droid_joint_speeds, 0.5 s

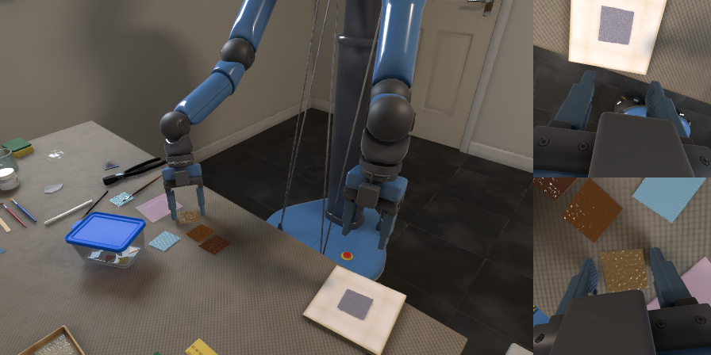R joints -14 40 38 18 -60 -47, 680 -4 19, 24 34 -91, 82 -58 0, 62. L joints 25 27 84 3 -102 -15, 577 439 135, 17 2 -98, 16 -99 0, 60. Torso joints 676. Camera 1071 669 602, -60 -59 -54, -68 73 -3

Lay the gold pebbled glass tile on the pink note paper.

[0.00, 0.03, -0.08, 0.01, 0.04, -0.02, 0.34, 0.00, 0.00, -0.01, 0.00, 0.00, 0.00, 0.36, 0.000]
